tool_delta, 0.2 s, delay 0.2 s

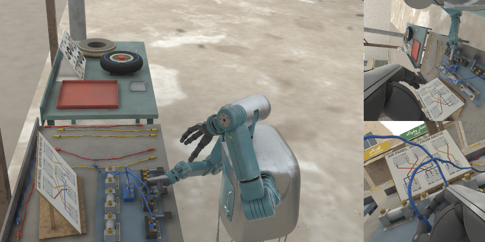R -72 1238 1475, -27 41 -87, -96 -5 28, 1, tips 19 35 106, 19 59 108, 7 45 63. L 71 761 1162, -57 81 -13, 14 -6 -99, 96, tips 15 12 123, 21 -106 124, 4 -106 125. Base. Camera 2153, 3 49 87, 100 -7 0

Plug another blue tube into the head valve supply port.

R495500501500500500499t500508496i501492496m500500500 L500500500 B500500500
